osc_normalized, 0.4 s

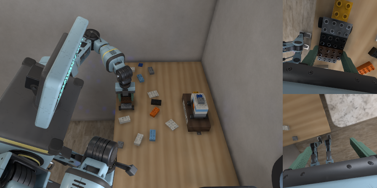R 377 -211 295, 0 0 -100, 0 -100 0, 110. L 359 364 61, 0 -1 -100, 99 11 0, 62. Base. Camera 502 -498 1066, -4 67 -74, 100 6 0

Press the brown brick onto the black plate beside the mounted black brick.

[0.000, 0.000, 0.000, 0.000, 0.000, 0.000, -1.00, -0.004, -0.004, -0.092, -0.001, 0.011, 0.000, 0.05, 0.000, 0.000, 0.000]
